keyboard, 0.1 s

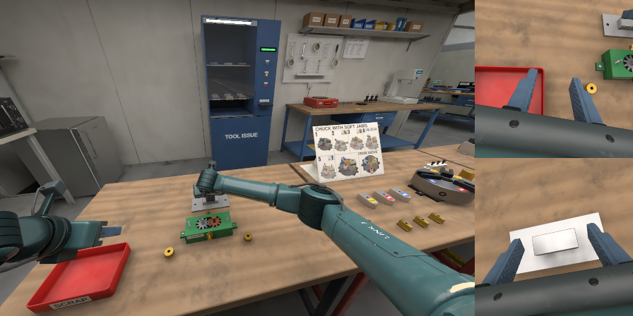R -114 444 522, -13 76 63, 98 0 20, 86. L -328 343 264, -2 76 66, 100 0 2, 44. Base. Camera 506, 0 46 89, 100 0 0

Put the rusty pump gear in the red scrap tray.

R> d14 r11 w2 L> d20 f2 w10 q1
